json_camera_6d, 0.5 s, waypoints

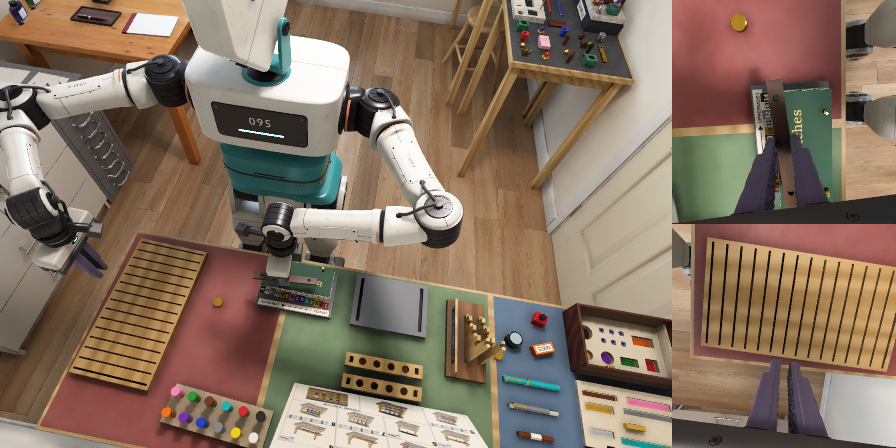R -557 107 929, -5 52 85, -20 83 -52, 10. L -128 133 996, -7 53 84, 8 -84 54, 17. Base. Camera 1032, 5 -52 -85
{"right": {"position": [-0.557, 0.107, 0.929], "rotation": [0.977, 0.202, -0.063, -0.205, 0.828, -0.523], "gripper": 0.010}, "left": {"position": [-0.128, 0.133, 0.996], "rotation": [-0.994, -0.106, -0.012, 0.083, -0.840, 0.537], "gripper": 0.017}, "base": [0.000, 0.000, 0.000]}

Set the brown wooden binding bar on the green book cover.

{"right": {"position": [-0.557, 0.107, 0.928], "rotation": [0.977, 0.203, -0.062, -0.205, 0.827, -0.524], "gripper": 0.010}, "left": {"position": [-0.093, 0.096, 1.034], "rotation": [-0.983, -0.179, 0.035, 0.170, -0.833, 0.526], "gripper": 0.000}, "base": [0.000, 0.000, 0.000]}
